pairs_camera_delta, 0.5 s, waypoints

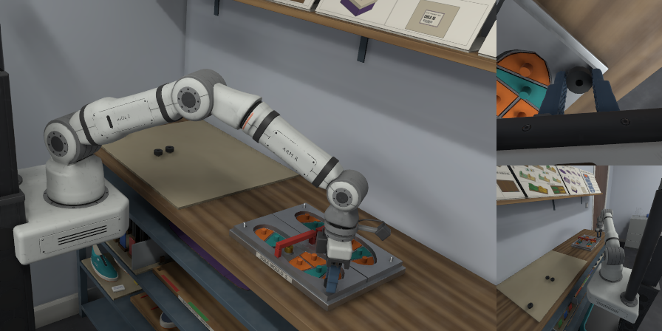R 180 253 1213, -9 91 41, -10 40 -91, 29. Base. Camera 763, 9 -91 -41

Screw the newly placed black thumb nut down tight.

position x=+1 y=+0 z=+1 rotation rx=-6.2 ry=+63.7 rz=+28.7 grip=-29 | base forward=+0 left=+0 turn_left=+0.0
